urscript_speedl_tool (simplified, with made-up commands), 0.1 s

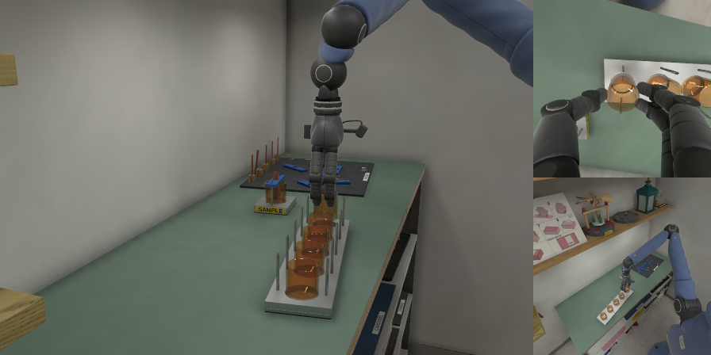R 134 321 1099, 1 100 0, -23 1 -97, 45, tips 0 -35 176, 15 33 178, -15 33 178. Base. Camera 415, 0 25 97, 100 0 0

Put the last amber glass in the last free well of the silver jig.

speedl(in_tool([-0.010, 0.001, 0.039, 0.00, 0.00, 0.00]), a=5)
rq_move(204)
set_thumb([0.000, 0.000, 0.000])
set_index([0.000, 0.000, 0.000])
set_middle([0.000, 0.000, 0.000])
set_base([0.000, 0.000, 0.00])
